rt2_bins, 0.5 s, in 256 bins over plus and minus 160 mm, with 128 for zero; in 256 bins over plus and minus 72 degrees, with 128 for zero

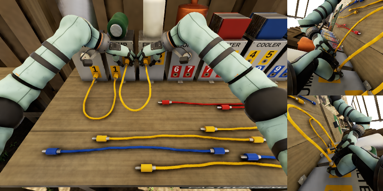R 703 -11 119, 37 19 -91, -6 98 18, 23, tips 13 21 104, 18 57 105, 4 57 105. L 702 72 118, 39 -14 -91, -7 98 -18, 23, tips 12 -21 104, 18 -57 106, 3 -57 105. Base. Head 0 27. Camera 252 0 391, 70 0 -71, 0 -100 0

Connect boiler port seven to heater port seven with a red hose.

0 122 122 144 127 128 123 182 128 128 128 128 128 128 128 128 128 122 130 145 128 128 134 183 128 128 128 128 128 128 128 128 128 128 128 128 128 128
